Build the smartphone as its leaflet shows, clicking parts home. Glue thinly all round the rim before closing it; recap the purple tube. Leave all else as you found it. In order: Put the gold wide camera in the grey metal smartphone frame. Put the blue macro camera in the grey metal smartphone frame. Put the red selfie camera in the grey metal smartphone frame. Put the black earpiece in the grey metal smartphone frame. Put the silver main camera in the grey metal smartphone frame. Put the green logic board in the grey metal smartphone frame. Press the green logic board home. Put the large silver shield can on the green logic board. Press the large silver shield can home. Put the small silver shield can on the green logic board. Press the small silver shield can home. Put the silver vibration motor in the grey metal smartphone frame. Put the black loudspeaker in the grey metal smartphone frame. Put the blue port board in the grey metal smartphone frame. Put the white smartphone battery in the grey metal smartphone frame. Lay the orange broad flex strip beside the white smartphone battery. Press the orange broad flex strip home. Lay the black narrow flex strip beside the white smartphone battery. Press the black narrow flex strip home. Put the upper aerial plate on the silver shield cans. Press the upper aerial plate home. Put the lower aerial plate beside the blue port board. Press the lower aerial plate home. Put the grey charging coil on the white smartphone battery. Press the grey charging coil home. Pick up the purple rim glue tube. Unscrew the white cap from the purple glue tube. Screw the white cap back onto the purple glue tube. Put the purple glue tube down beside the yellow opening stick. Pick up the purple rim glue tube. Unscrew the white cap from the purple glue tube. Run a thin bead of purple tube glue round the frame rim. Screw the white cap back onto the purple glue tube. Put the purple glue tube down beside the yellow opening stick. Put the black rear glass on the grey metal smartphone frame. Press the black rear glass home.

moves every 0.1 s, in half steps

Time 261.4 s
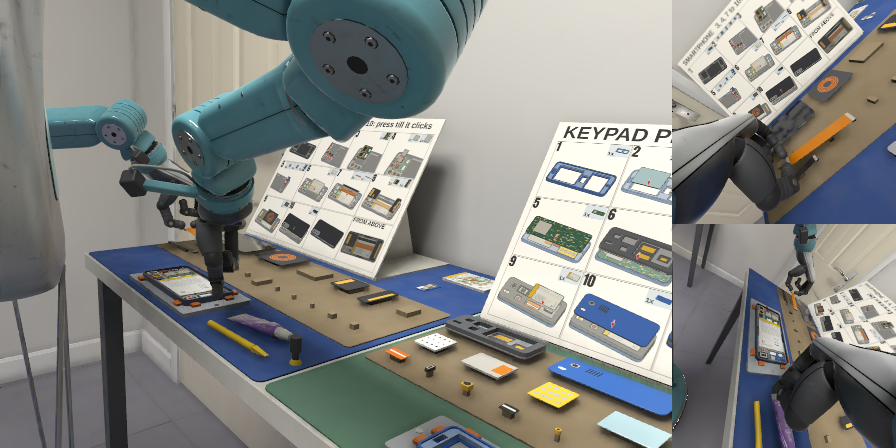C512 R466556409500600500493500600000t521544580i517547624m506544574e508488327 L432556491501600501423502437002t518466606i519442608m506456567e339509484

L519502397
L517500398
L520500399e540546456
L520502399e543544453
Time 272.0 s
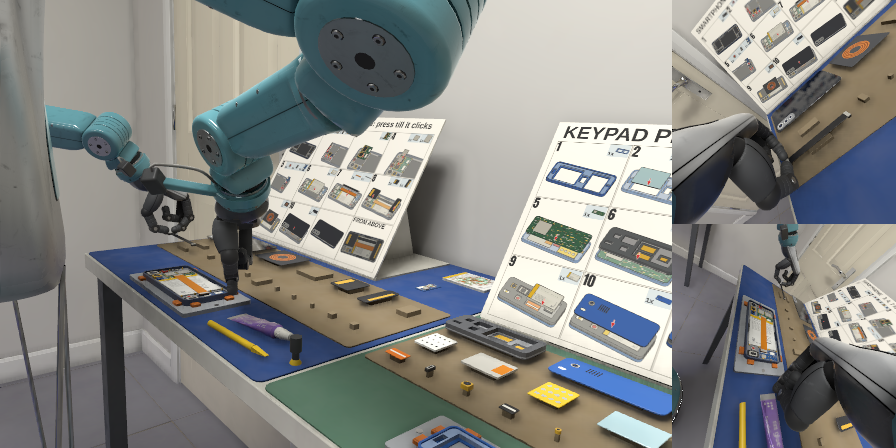C512 R470556412500600500493500600000t521544580i517548624m506544574e509487329 L419561506501600501427502432000t518464606i519445608m507456567e329500487

L524458445
L536474420500502500500
L541492407500504502500e542556478
L544500401500504502500e551562471
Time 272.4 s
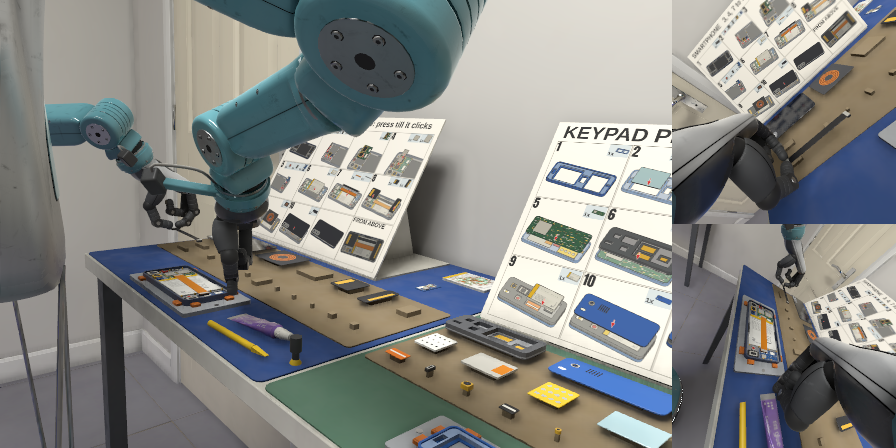C512 R470556412500600500493500600000t521544580i517548624m506544574e509487329 L427556489501600502426502433000t518464606i519445608m507456567e334507484

L546500401500504500500
L544500401
L544500401498504500500
L544502401
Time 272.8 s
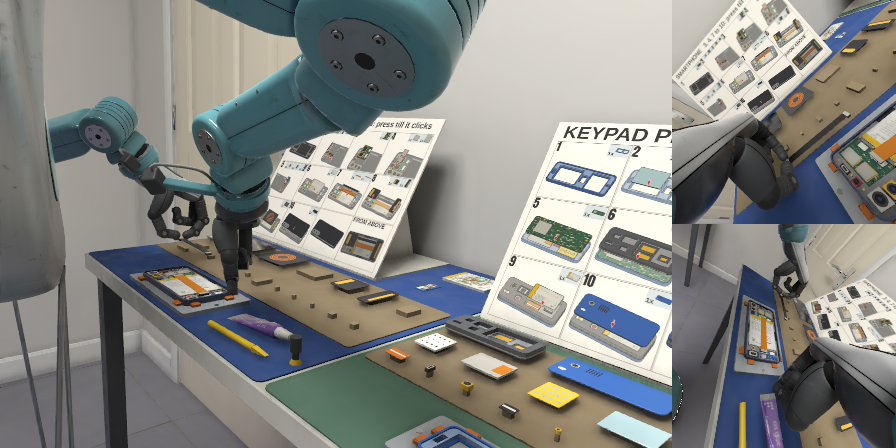C512 R470556412500600500494500600000t521544580i517548624m506544574e509487329 L437556469501600501424501435000t518464606i519445608m507456567e346520475

L544502403500504500500
L539506409e559536450
L532514424500502500500
L519524454
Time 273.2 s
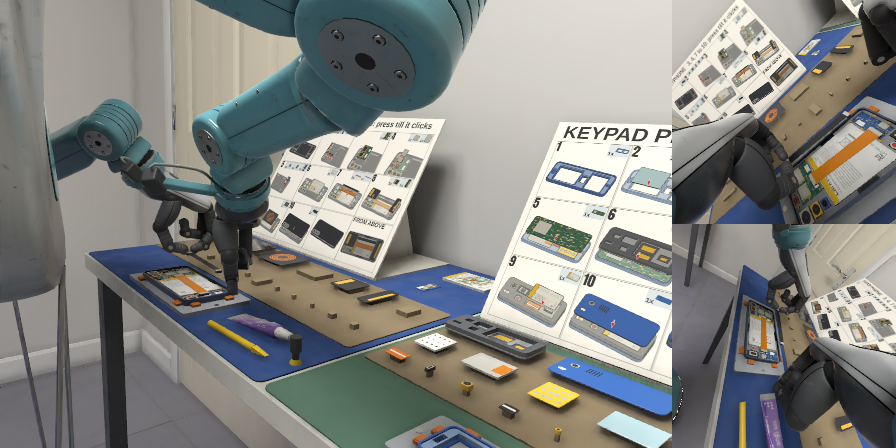C512 R470556412500600500494500600000t521544580i517548624m506544574e509487329 L444558452501600501423501436000t518464606i519445608m507456567e359528464

L508532483
L500524498
hold
hold
hold
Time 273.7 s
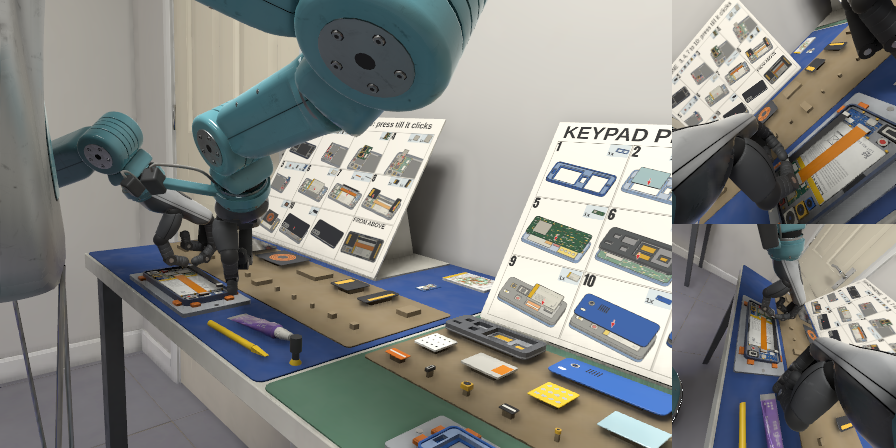C512 R470556412500600500493500600000t521544580i517548624m506544574e509487329 L445562451501600501423501436000t518464606i519445608m507456567e359529462

hold
hold
Lt500497499i501503498
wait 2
L500510500496500498500
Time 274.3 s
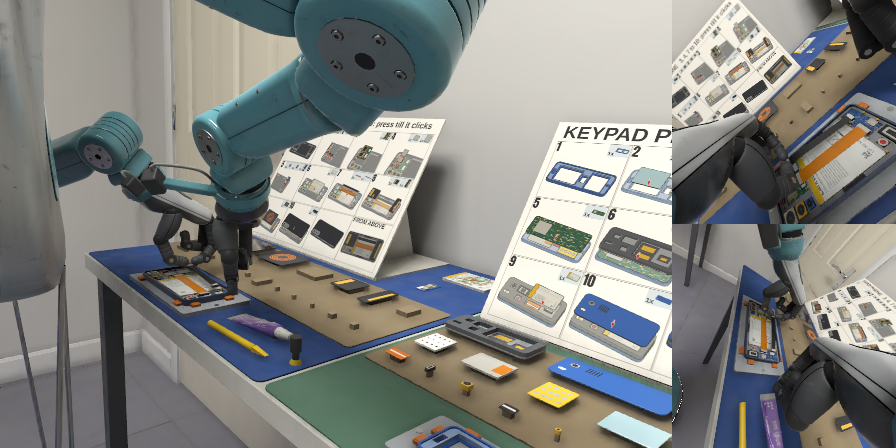C512 R470556412500600500494500600000t521544580i517548624m506544574e509487329 L445562451501600501423501436000t518464606i519445608m507456567e358529462

L500518500493498495500
L500514500
hold
hold
Lt500498499i500502499
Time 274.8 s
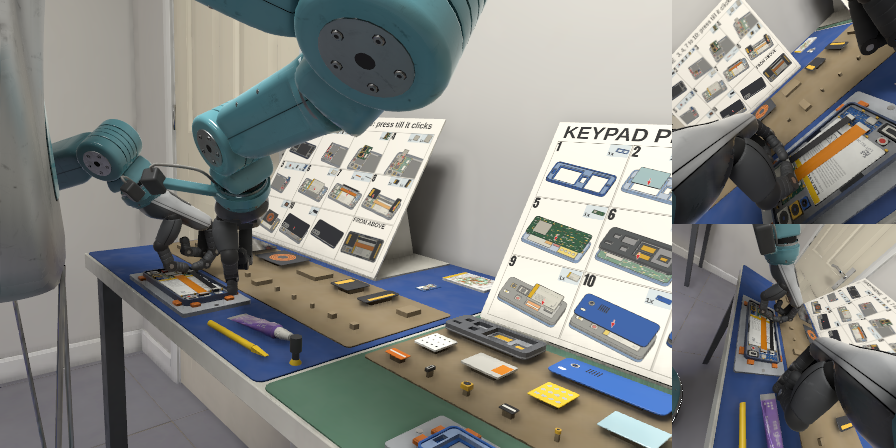C512 R470556412500600500494500600000t521544580i517548624m506544574e509487329 L445564450503600498424501436000t518464606i519445608m507456567e357529462

Lt500499500i500501500
Lt500501500i500499500
Lt500502500i500498500
Lt500504500i500496500
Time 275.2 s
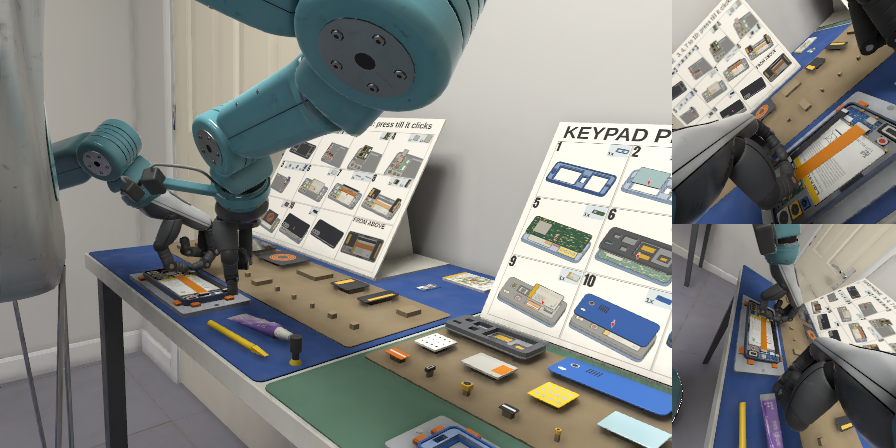C512 R470556412500600500493500600000t521544580i517548624m506544574e509487329 L445564450503600498424501436000t518465606i519445608m507456567e357529462

Li500496500
Lt500501500
Li499497500
hold
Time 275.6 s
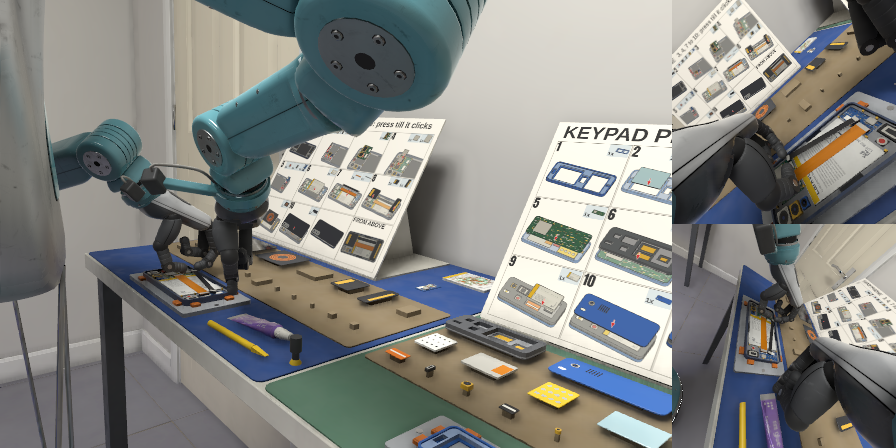C512 R470556412500600500493500600000t521544580i517548624m506544574e509487329 L445564450503600498424501436004t518467606i519441608m507456567e357529462

hold
hold
hold
L500498500i500500501
L500488500
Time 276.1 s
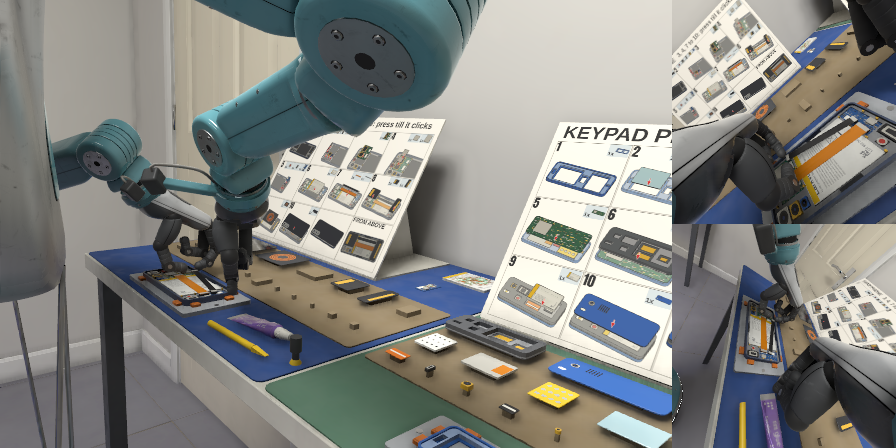C512 R470556412500600500493500600000t521544580i517548624m506544574e509487329 L445564450503600498424501436004t518467606i518440608m507456567e357529462

L502476500
L502470500i501500500
L500472500
L500482500i501501500
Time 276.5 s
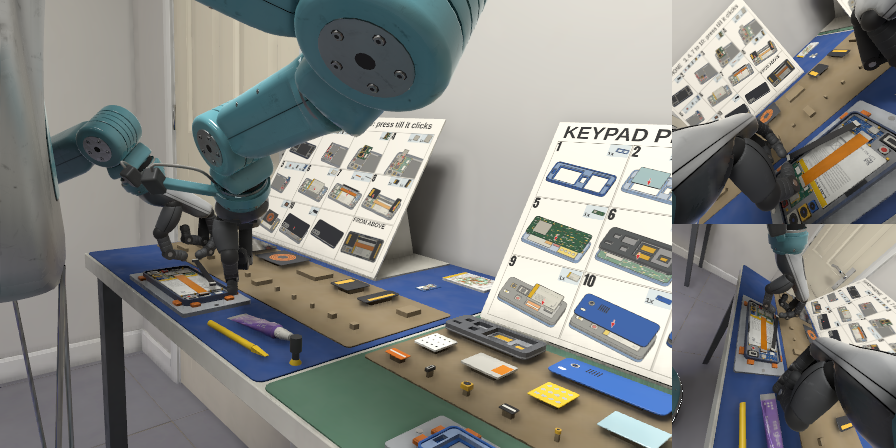C512 R470556412500600500493500600000t521544580i517548624m506544574e509487329 L445559450503600498424501436004t518467606i519440608m507456567e358529462

hold
hold
hold
Li499500499
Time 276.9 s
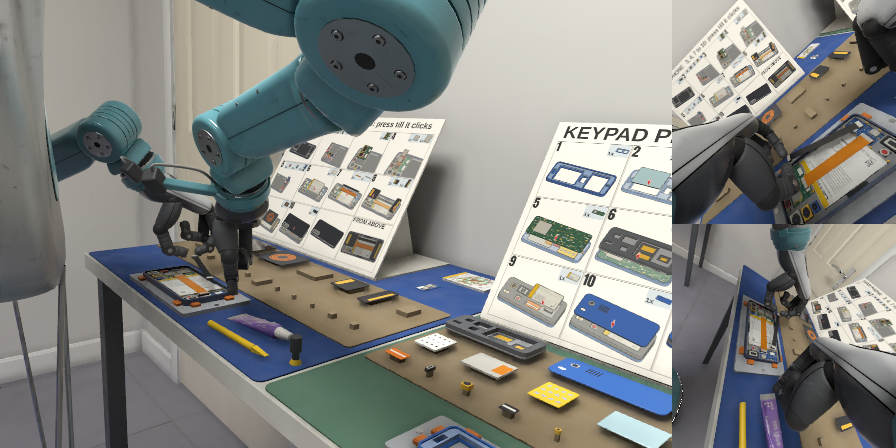C512 R470556412500600500493500600000t521544580i517548624m506544574e509487329 L445558450503600498424501436004t518467606i519441608m507456567e358529462

hold
hold
hold
hold
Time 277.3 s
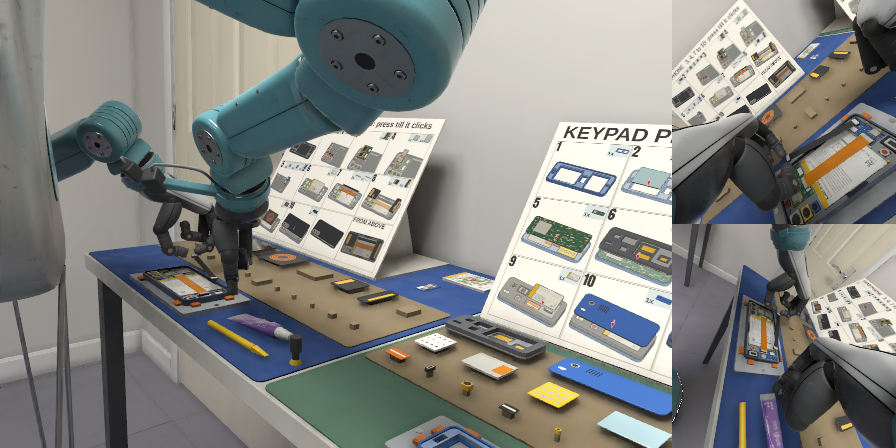C512 R470556412500600500493500600000t521544580i517548624m506544574e509487329 L445558450503600498424501436004t518467606i518441607m507456567e358529462

L496508500498490498500
L492514499494478497500
L490518497491474495500
L492518497493476495500e488506481
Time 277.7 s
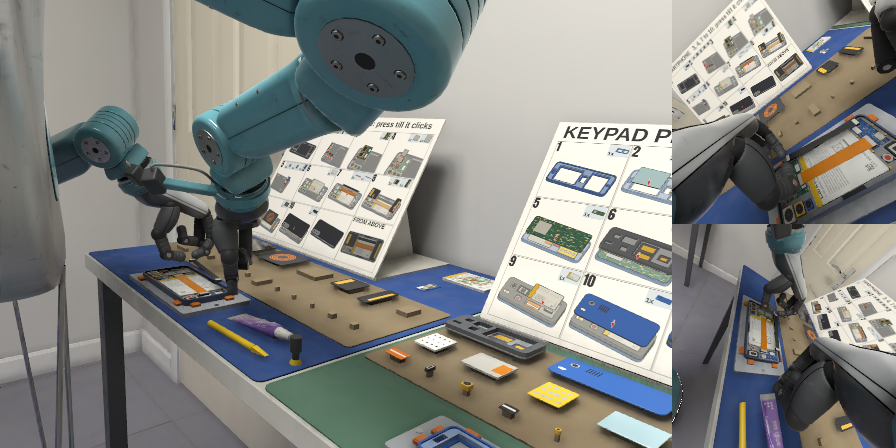C512 R470556412500600500493500600000t521544580i517548624m506544574e509487329 L444560450506600495432500427004t518467606i518441607m507456567e357530459

L494516499498484496500
L496514500500492498500i500500501
L498516500
L500514500
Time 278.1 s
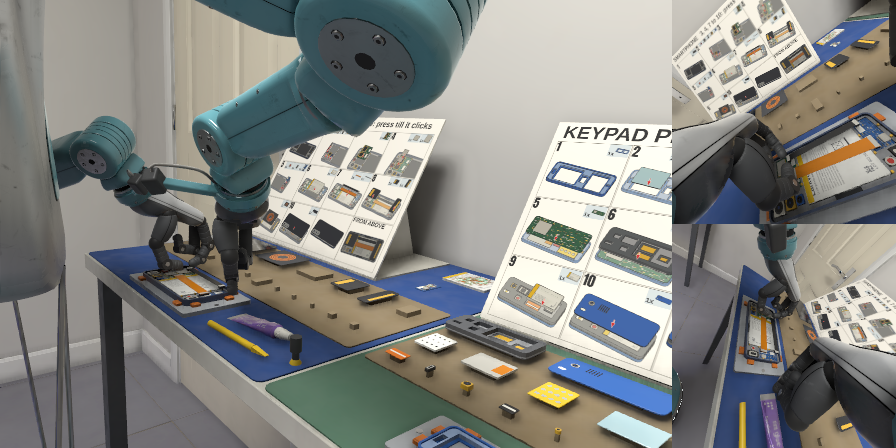C512 R470556412500600500493500600000t521544580i517548624m506544574e509487329 L443564450508599494438501422004t518467606i518441608m507456567e355530457

L500508500i501500500
hold
hold
hold
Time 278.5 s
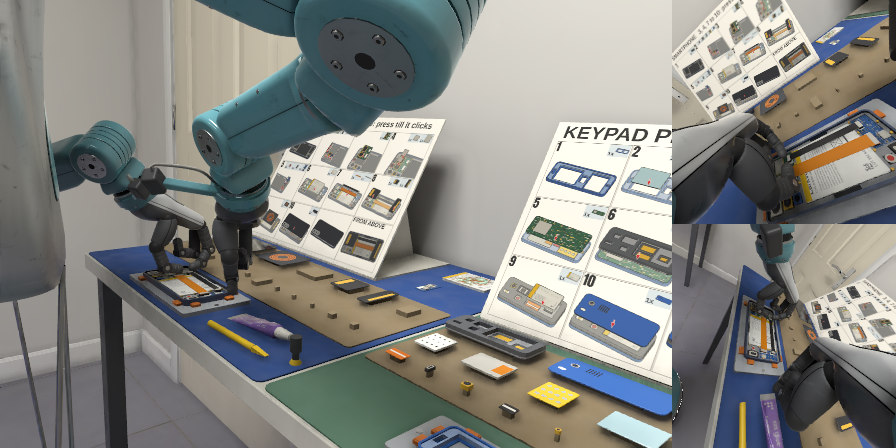C512 R470556412500600500493500600000t521544580i517548624m506544574e509487329 L443565450508599494438501422004t518467606i519441608m507456567e355530457

hold
hold
hold
R495500509506496499500 L500502500500498500500i499500499
R488500519512492501500 L500502498500496500500
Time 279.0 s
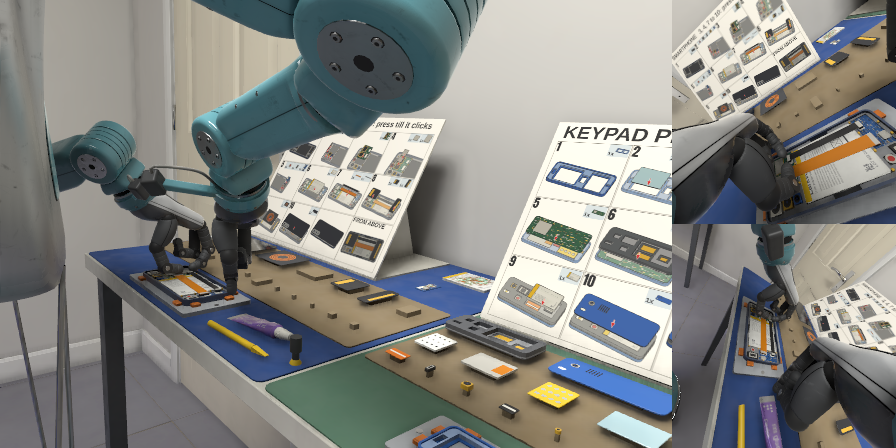C512 R469556414500600502492498600000t521544580i517548624m506544574e509487329 L443565450508599494438501421004t518467606i519441608m507456567e355530457

R481500530519486504500
R476500539523484506500
R475500545525482505500
R471500547527482507500
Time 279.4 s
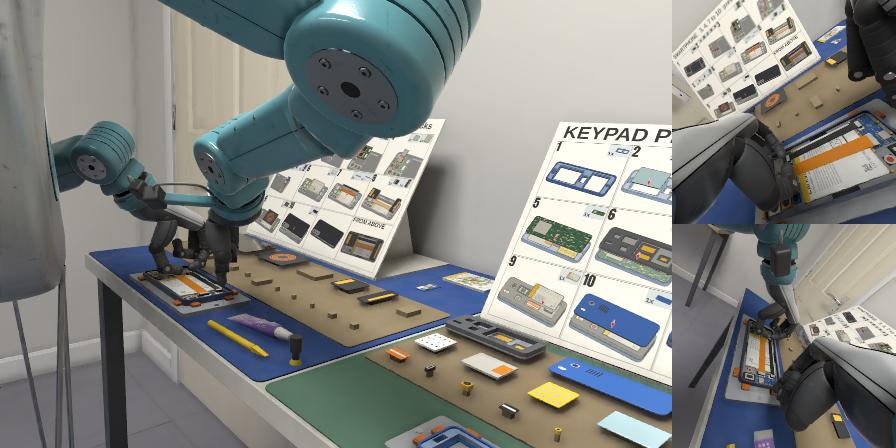C512 R463556423495598518480481596000t521544580i517548624m506544574e507491331 L443565450508599494439501421004t518467606i519441607m507456567e355531456

R471500549529482507500 Li500500501
R471502547529482507500
R473502547527480505500
R475502545527482505500
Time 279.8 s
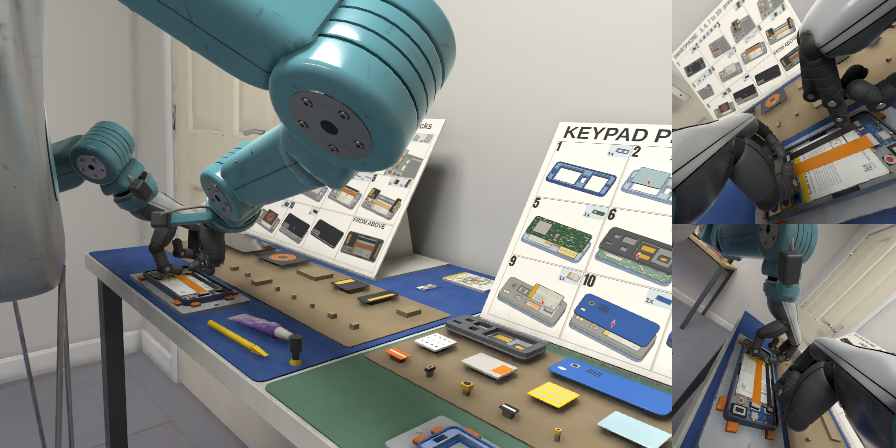C512 R457556433486593535469462587000t521544580i517548624m506544574e505496335 L443565450508599494439501421003t518467606i519441608m507456567e355531456

R478504539523484506500
R483506530519488504500
R490512517510494503500
R495520509504498502500
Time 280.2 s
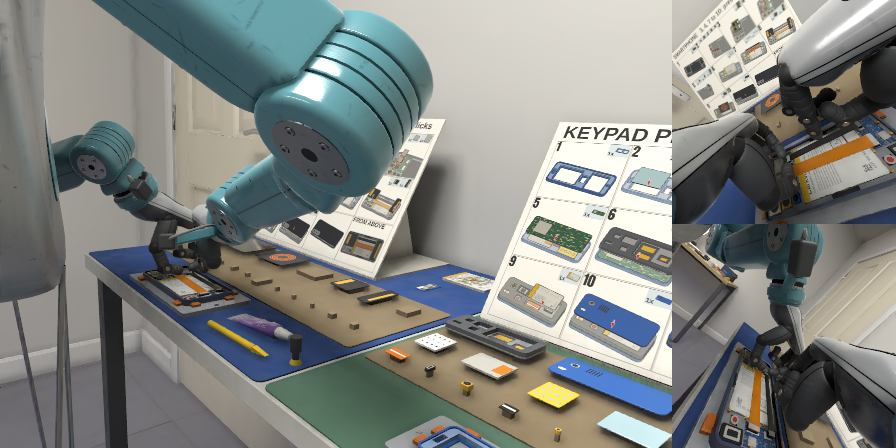C512 R454558439481588544464452580000t521544580i517548624m506544574e502501339 L443565450508599494439501421003t518467606i519441608m507456567e355531456

R498520502 Li500499500
R500514502
R502510500
R500510500
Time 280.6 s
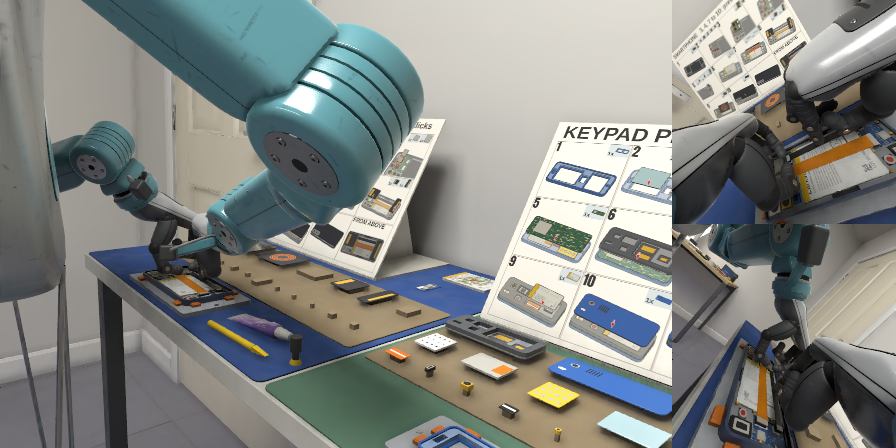C512 R454561439481588544464452580000t521544580i517548625m506544574e501503339 L443565450508599494439501421004t518467606i519441608m507456567e355531456

R500512500
R500514500
R500516498
R500518498 Li501500500
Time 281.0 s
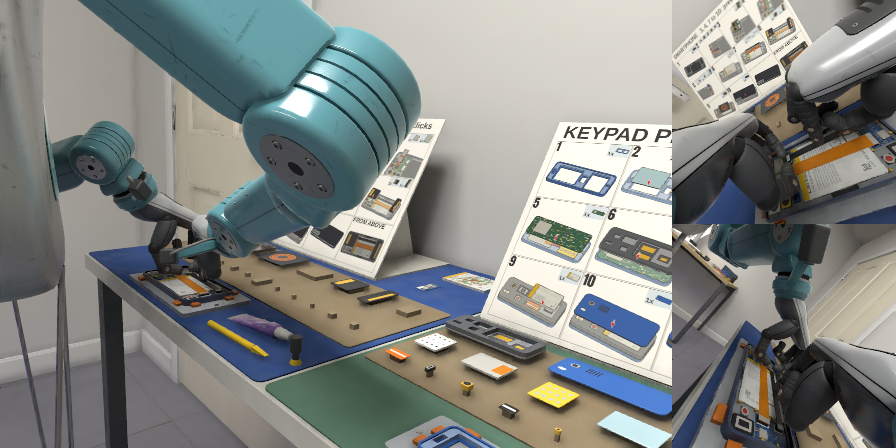C512 R454561439480587545464451579000t521544580i517548625m506544574e500503339 L443565449508599495439501421004t518467606i519440608m507456567e355531456

R500518500
R500516500
R500510500
R500502500
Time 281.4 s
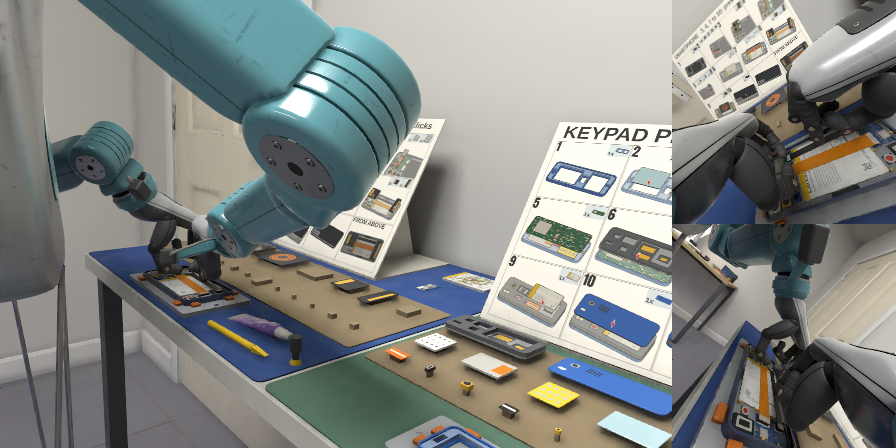C512 R454561439480587545464451580000t521544580i517548625m506544574e500503339 L443565450509600495439501421004t518467606i519440609m507456567e355531456

Li500501499
Ri500499500
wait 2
R500508500
R500512500
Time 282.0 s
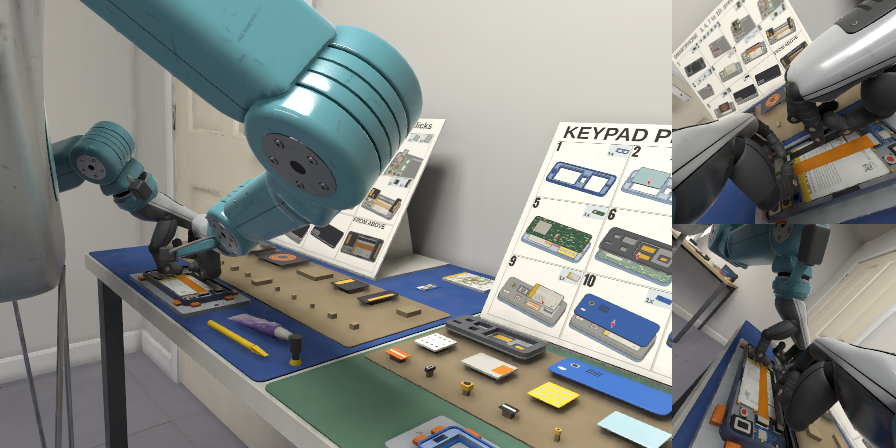C512 R454561439481587544464451580000t521544580i517547624m506544574e501503339 L443565450508599495439501421004t518467606i519441608m507456567e355531456

R500514498
R500518498 Li499500499
L500500502
L498500504
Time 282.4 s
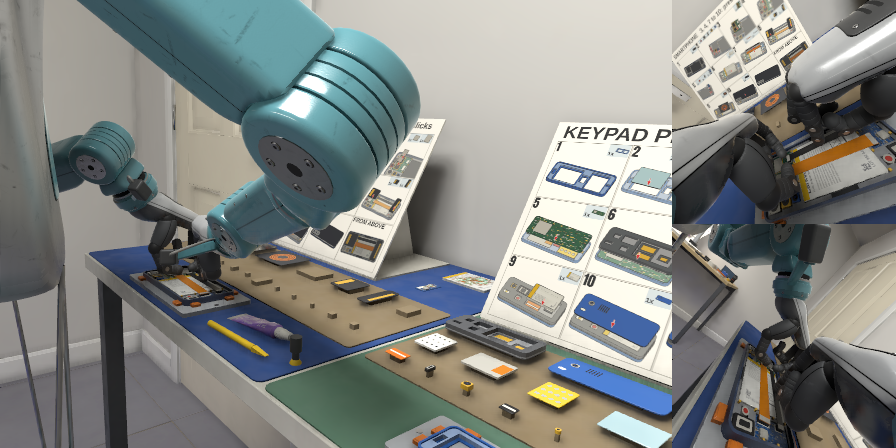C512 R454561439480587545464451579000t521544580i517548625m506544574e500504339 L443565449509599494439501421004t518467606i518440608m507456567e355531456

L499498508
L497498510
L495496513i501501498
L493494515
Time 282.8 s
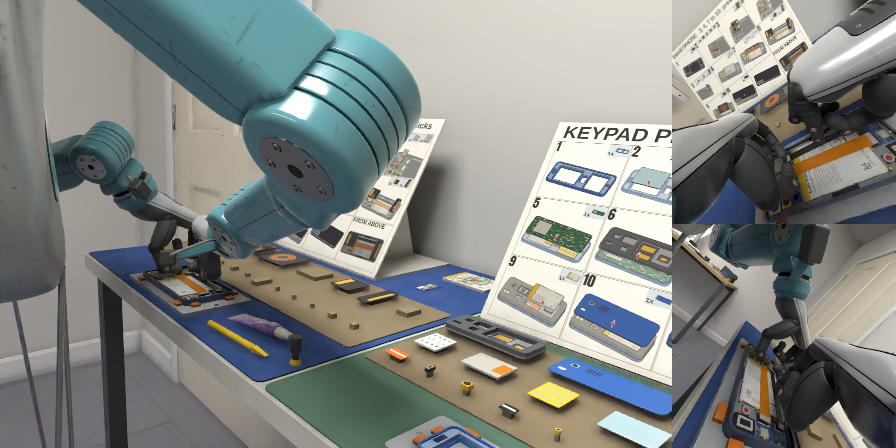C512 R454561439480587545464451579000t521544580i517548625m506544574e500504339 L443565450508599494438500421004t518467606i519441608m507456567e355530456

L492488517
R500514500 L490482519
R500508500 L492478515i500499499m500500502
R500502500 L495482509i499498501m500501504
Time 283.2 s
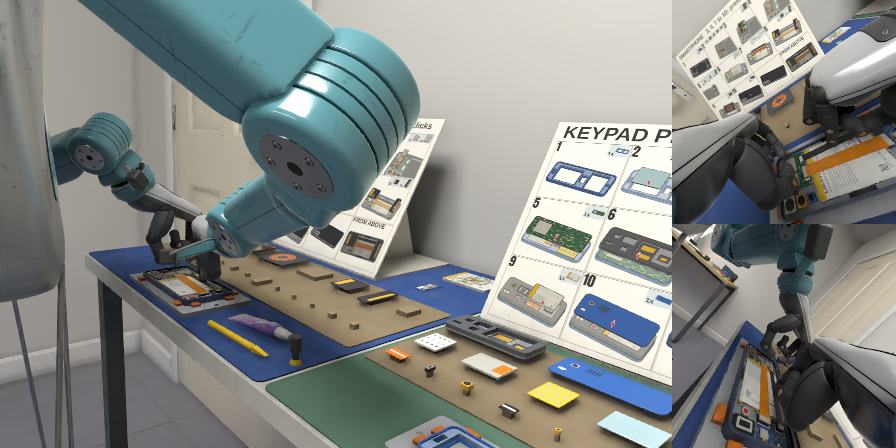C512 R454561439480587545464451580000t521544580i517548624m506544574e500503339 L441561453508599494439501421004t518467606i519441606m507456568e353530458

R500502500 L496488504m500501505
R500502500 Lm500500505
Lm500500502
Ri500501500 Lm500500502
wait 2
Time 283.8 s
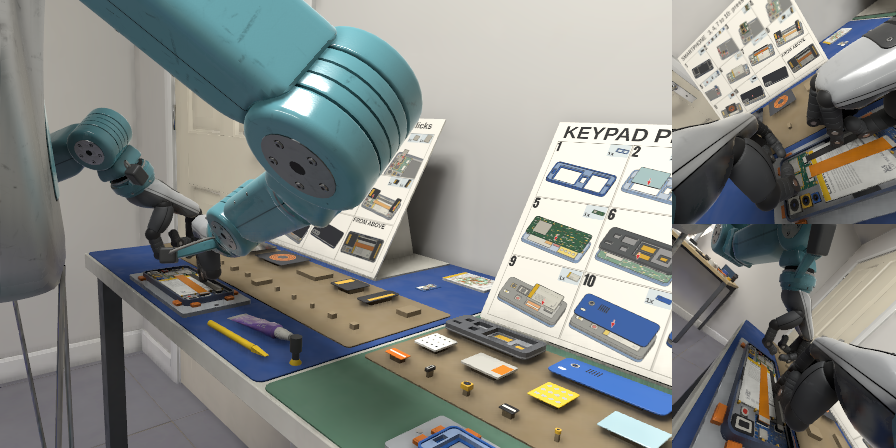C512 R454561439481588544464452580000t521544580i517547624m506544574e501503339 L441560453508599494439501421004t518467606i518440607m507457573e353530459

R500498500i500502501 L491488513
R500492500i500501500 L481478526
R500488500i499503501 L477476531
R500484498i500501500 L480480524
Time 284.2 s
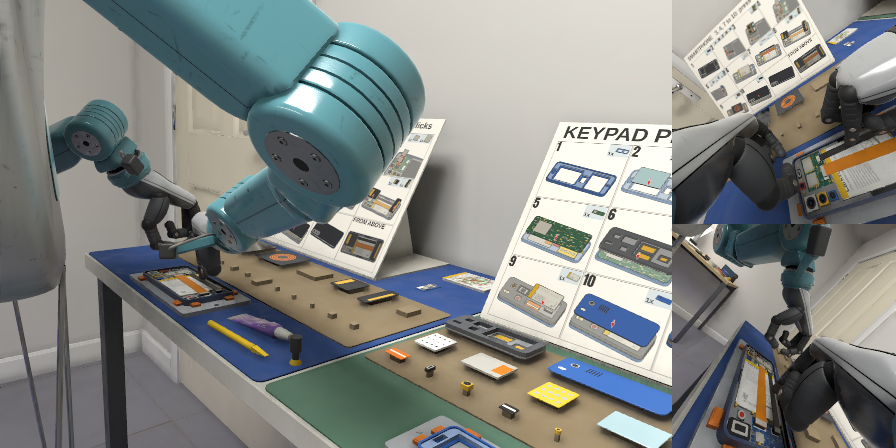C512 R454560439481588544464452580000t521544580i518546624m506544574e501502339 L438557457508599494439501421004t518467606i518440607m507457574e350528462

R504478498 L489488513
R508470497496500498500
R514474499487500493500i500499500
R522484498479500490500i499500500
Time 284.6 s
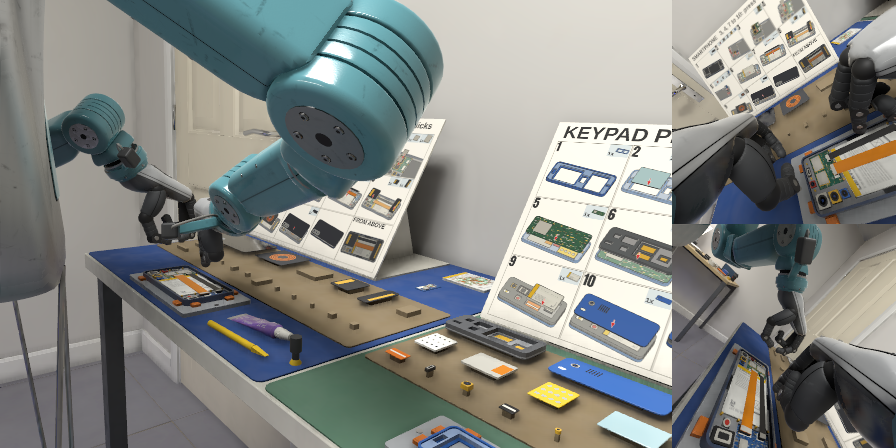C512 R455555438483590541463456582000t521544580i518548624m506544574e505497340 L436555459508599494439501421004t518467606i518440607m507457574e349527463

R530492495473500489500e538416552
R533492492470500487500
R535492492468500487500i500502501
R533494492468500487500i500502501
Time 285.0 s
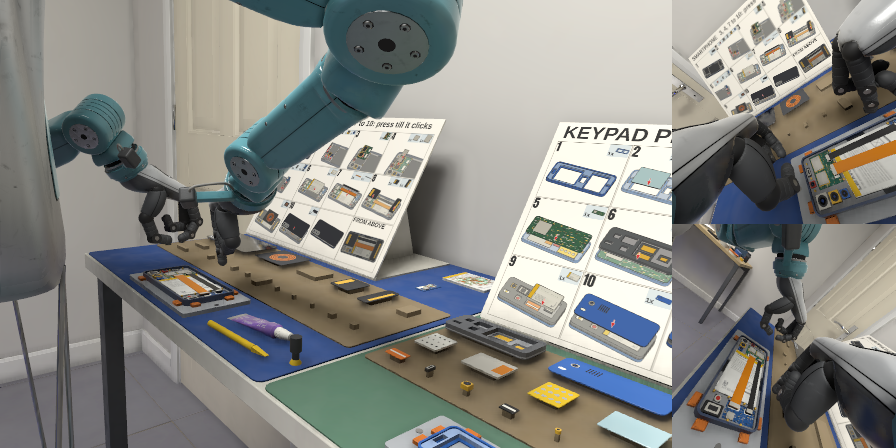C512 R462553436491597522461476589000t521544580i518546624m506544574e511479351 L436555459508600494439501421004t518467606i518440607m507457574e349527463

R534494494471500489500
R528494495475500491500
R522496496481500492500
R516498496487500493500
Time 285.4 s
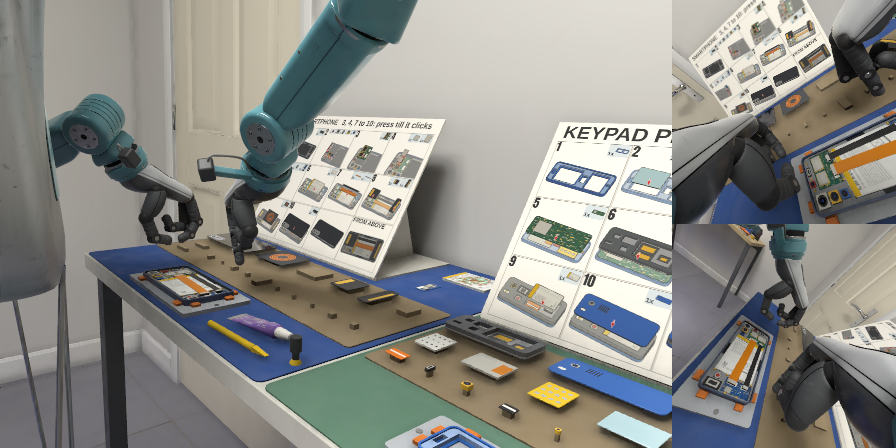C512 R468552435498600505460495591000t521544580i518548625m506544574e511463362 L436555459508599494439501421004t518467606i518440607m507457574e349527463

hold
hold
hold
hold
Rt500500508i498509502
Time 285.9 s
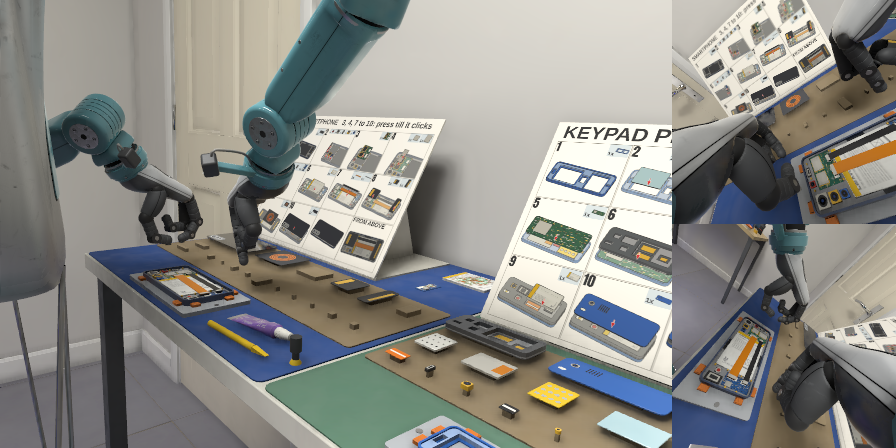C512 R469552434500600502460498591000t521544580i518548625m506544574e511460364 L436555459508599494439501421004t518467606i518440607m507457574e349527463

Rt498493528i497528504
Rt496469542i497543502
Rt495446534i498542499
Rt497451516i501533495
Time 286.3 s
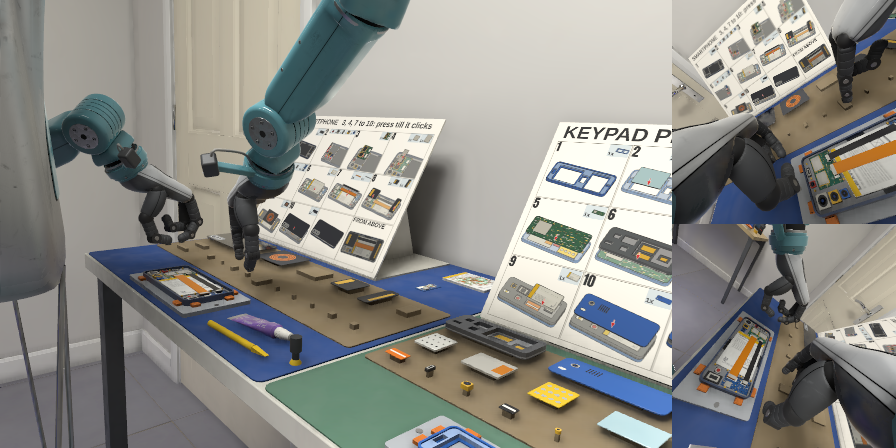C512 R469552434500600502460498591046t516507625i514593627m506544574e511460364 L436555459508599494439501421004t518467606i518440607m507457574e349527463

Rt499472502i501518496
Rt500489498
hold
hold
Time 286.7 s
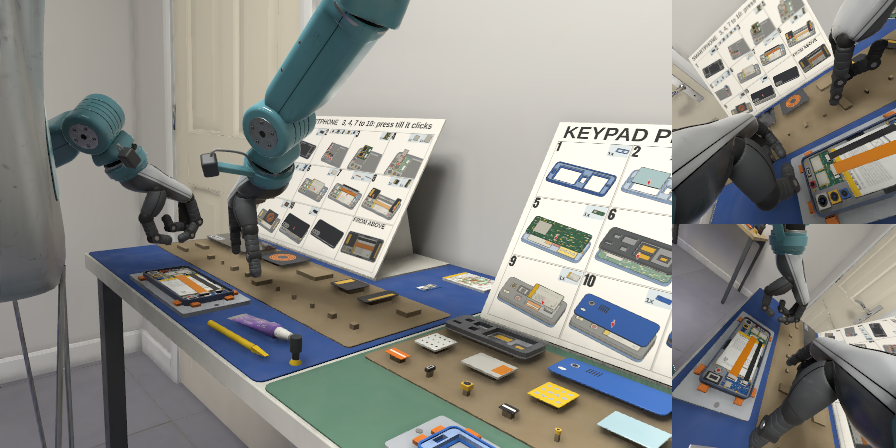C512 R469552434500600502460498591071t516488623i515606624m506544574e511460364 L436555459508599494439501421004t518467606i518440607m507457574e349527463

Li500499501
Lt514492502i499489507m499502506
Lt536477499i496459510m498487535
Lt545460488i502432497m497441551
Lt533449474i509434484m498397525
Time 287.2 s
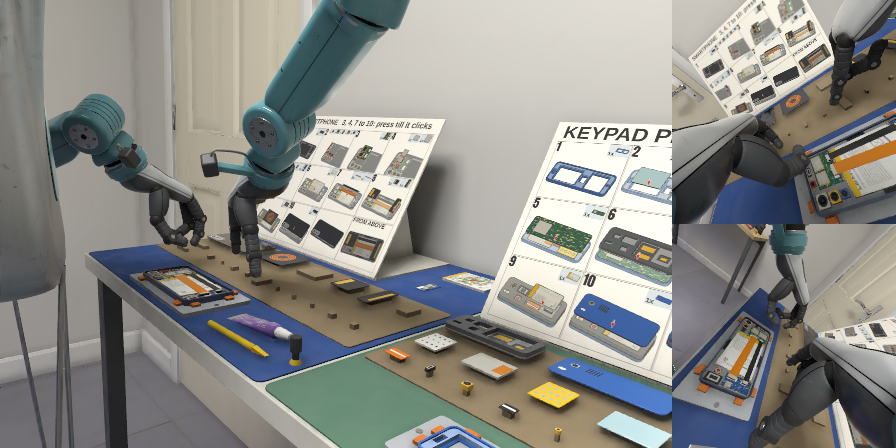C512 R469552434500600502460498591072t516488623i515606624m506544574e511460364 L436555459508599494439501421011t551448607i515400618m505444610e349527463

Lt505448466i510462483m500408497
Lt493465475i507486490m501448480
Lt488482487m501486490
Lt493498500i497510510m500507505
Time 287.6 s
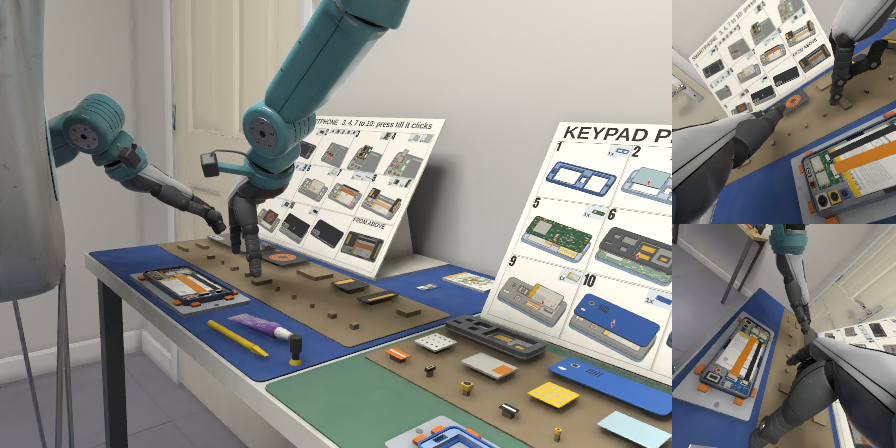C512 R469552434500600502460498591072t516488623i515606624m506544574e511460364 L436555459508599494439501421026t559398574i526361601m504353608e349527463

L498500500t495515510i491541525m499547518
Lt490531513i492574525m500590498
Lt479543508i496576513m502587465
Lt471544499i499550501m503554451
